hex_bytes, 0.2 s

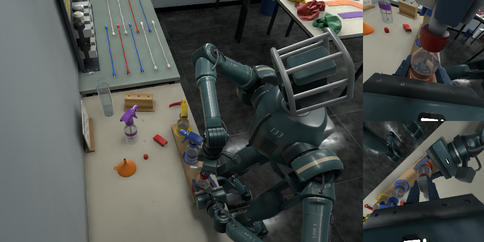R 137 901 500, 1 100 0, -19 0 -98, 20. L 128 1010 510, -25 38 89, 96 -1 27, 55. Base. Camera 1087, 3 78 63, 100 -4 0

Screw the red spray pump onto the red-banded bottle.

7F78247F47EA803CDEFFF8008008008008008008C2800800800
